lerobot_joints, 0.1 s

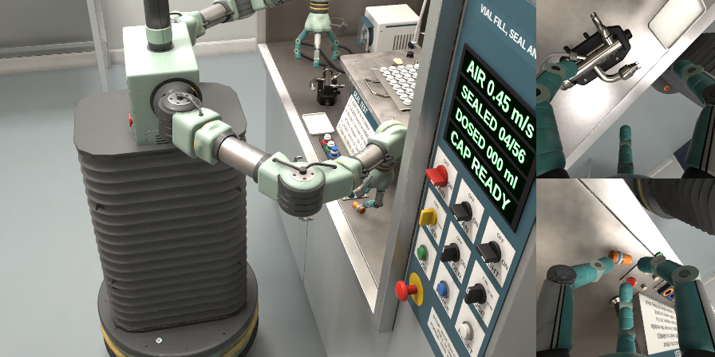R joints 85 58 -84 90 -106 105 73, 487 -313 68, -11 32 -94, -24 91 34, 34, tips 0 -25 146, 21 13 147, -21 13 147. L joints 83 47 -63 82 -135 135 -120, 533 294 146, -7 -23 -97, -28 -93 24, 121, tips 0 68 147, 59 -34 147, -59 -34 147. Torso joints 256. Base. Camera -28 -1459 1093, 18 76 -62, 98 -22 1
{"right_j1.pos": 85.3, "right_j2.pos": 58.2, "right_j3.pos": -84.5, "right_j4.pos": 90.3, "right_j5.pos": -106.3, "right_j6.pos": 105.3, "right_j7.pos": 73.3, "right_grip.pos": 24, "right_thumb_x.pos": 0.0, "right_thumb_y.pos": -25.0, "right_thumb_z.pos": 146.4, "right_index_x.pos": 21.4, "right_index_y.pos": 12.6, "right_index_z.pos": 146.7, "right_middle_x.pos": -21.3, "right_middle_y.pos": 12.9, "right_middle_z.pos": 147.0, "left_j1.pos": 83.1, "left_j2.pos": 46.9, "left_j3.pos": -62.9, "left_j4.pos": 82.5, "left_j5.pos": -135.1, "left_j6.pos": 135.4, "left_j7.pos": -120.1, "left_grip.pos": 85, "left_thumb_x.pos": 0.0, "left_thumb_y.pos": 68.4, "left_thumb_z.pos": 146.8, "left_index_x.pos": 59.0, "left_index_y.pos": -34.2, "left_index_z.pos": 146.6, "left_middle_x.pos": -58.9, "left_middle_y.pos": -34.3, "left_middle_z.pos": 146.8, "t1.pos": 255.5, "forward.pos": 0.0, "left.pos": 0.0, "turn_left.pos": 0.0}

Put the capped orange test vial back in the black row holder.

{"right_j1.pos": 83.0, "right_j2.pos": 58.3, "right_j3.pos": -82.6, "right_j4.pos": 84.6, "right_j5.pos": -101.3, "right_j6.pos": 106.0, "right_j7.pos": 76.2, "right_grip.pos": 24, "right_thumb_x.pos": 0.0, "right_thumb_y.pos": -25.3, "right_thumb_z.pos": 146.7, "right_index_x.pos": 21.6, "right_index_y.pos": 13.0, "right_index_z.pos": 146.9, "right_middle_x.pos": -21.2, "right_middle_y.pos": 12.9, "right_middle_z.pos": 147.1, "left_j1.pos": 83.1, "left_j2.pos": 46.9, "left_j3.pos": -62.9, "left_j4.pos": 82.4, "left_j5.pos": -135.1, "left_j6.pos": 135.4, "left_j7.pos": -120.2, "left_grip.pos": 85, "left_thumb_x.pos": 0.0, "left_thumb_y.pos": 68.5, "left_thumb_z.pos": 146.1, "left_index_x.pos": 59.4, "left_index_y.pos": -33.4, "left_index_z.pos": 146.7, "left_middle_x.pos": -58.9, "left_middle_y.pos": -34.7, "left_middle_z.pos": 146.7, "t1.pos": 255.5, "forward.pos": 0.0, "left.pos": -0.1, "turn_left.pos": 0.0}
